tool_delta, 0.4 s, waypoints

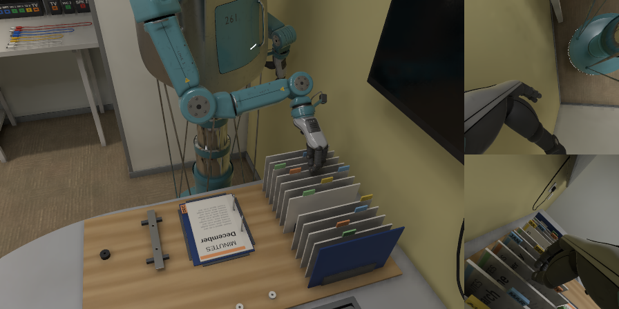R 240 668 727, 4 99 -11, 28 -12 -95, 7, tips 15 36 124, 21 58 126, 4 58 125. L 152 704 1314, -53 59 61, -65 -74 15, 96, tips 15 12 123, 21 -106 124, 4 -106 125. Base. Camera 1592, 1 66 75, 100 -2 0

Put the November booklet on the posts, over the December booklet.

R500498520500500500496t500503500i500496500m500498501 L500500500 B500500500
